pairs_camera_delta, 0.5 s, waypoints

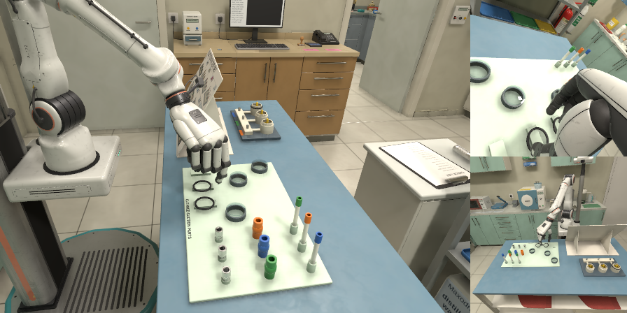R -75 41 841, -4 86 52, 76 36 -54, 37, tips 22 26 176, 21 107 178, 9 61 105, -14 57 94, -30 55 84. Base. Camera 541, 4 -85 -52

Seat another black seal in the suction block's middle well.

position x=-19 y=+12 z=+3 rotation rx=-0.1 ry=-0.1 rz=+0.5 grip=-1 thumb thumb_x=+0 thumb_y=+1 thumb_z=+0 index index_x=+0 index_y=-1 index_z=+0 middle middle_x=+0 middle_y=+0 middle_z=+0 ring ring_x=+0 ring_y=+0 ring_z=+0 little little_x=+0 little_y=+0 little_z=+0 | base forward=+0 left=+0 turn_left=+0.0
